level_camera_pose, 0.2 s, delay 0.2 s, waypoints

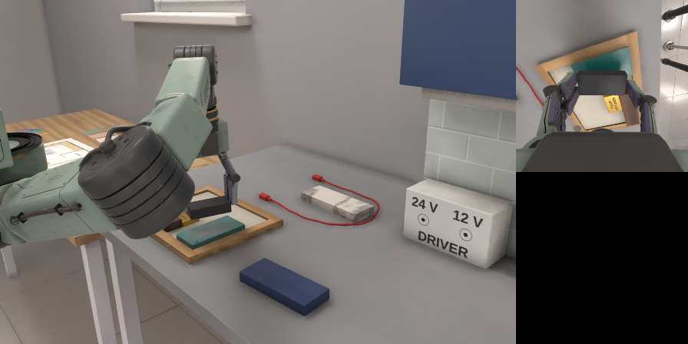R -108 359 844, 1 100 0, -93 1 -38, 79. Base. Camera 442, -1 34 94, 100 4 0
R473590461501600500407501462079 B500500500

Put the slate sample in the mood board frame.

R463592465501600500420500439068
